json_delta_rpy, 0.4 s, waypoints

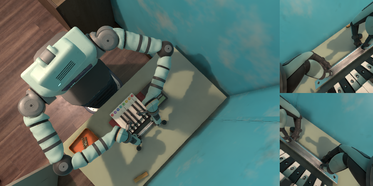R 566 -5 25, 0 25 -97, 100 0 0, 0, tips 13 31 104, 20 44 106, 5 44 105. L 566 121 25, 0 -24 -97, -100 1 0, 0, tips 13 -33 105, 20 -46 105, 5 -46 105. Base. Camera 477 69 1208, -8 10 -99, 71 71 1

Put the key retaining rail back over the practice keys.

{"right": {"position": {"x": -0.8, "y": -0.1, "z": 21.2}, "thumb": {"thumb_x": 1.0, "thumb_y": 13.7, "thumb_z": -5.0}, "index": {"index_x": -1.4, "index_y": -5.9, "index_z": -3.1}, "middle": {"middle_x": -0.3, "middle_y": -6.3, "middle_z": -3.2}}, "left": {"position": {"x": -0.7, "y": 0.4, "z": 20.8}, "thumb": {"thumb_x": 1.9, "thumb_y": -14.2, "thumb_z": -5.6}, "index": {"index_x": -1.7, "index_y": 6.9, "index_z": -2.5}, "middle": {"middle_x": 0.0, "middle_y": 6.0, "middle_z": -3.0}}, "base": {"forward": 0.1, "left": 0.0, "turn_left": 0.0}}
